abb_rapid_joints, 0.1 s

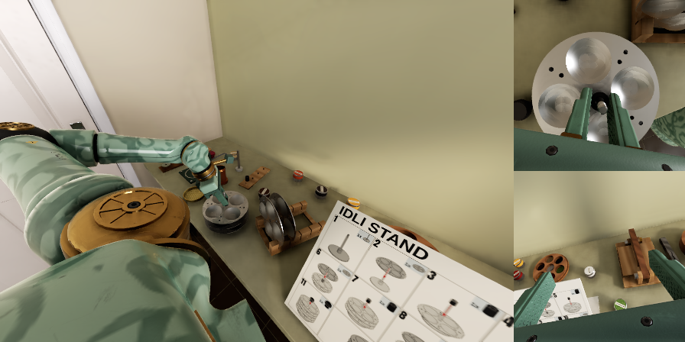R joints 30 110 19 135 -105 64 29, 440 -296 455, 85 18 -50, 22 -98 1, 110. L joints 85 126 -94 126 -102 63 -40, 267 514 113, 32 -11 -94, -35 -94 -1, 19. Torso joints 284. Base. Head 59 34. Camera 134 76 537, 43 70 -56, 85 -52 0
T_ROB_R: MoveAbsJ [29.7,110.2,18.9,135.0,-104.7,64.1,28.5], vmax, fine, tool0;
T_ROB_R: g_MoveTo 110.0;
T_ROB_L: MoveAbsJ [85.3,125.6,-94.4,126.5,-102.1,62.5,-40.2], vmax, fine, tool0;
T_ROB_L: g_MoveTo 19.1;
Set_torso [283.6];
Set_base [0.0,0.0,0.0];
Set_head [58.6,34.3];

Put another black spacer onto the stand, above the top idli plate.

T_ROB_R: MoveAbsJ [29.7,110.3,18.9,135.1,-104.7,64.1,28.6], vmax, fine, tool0;
T_ROB_L: MoveAbsJ [85.2,125.2,-95.4,126.2,-102.5,61.4,-39.7], vmax, fine, tool0;
T_ROB_L: g_MoveTo 0.0;
Set_head [58.5,34.3];
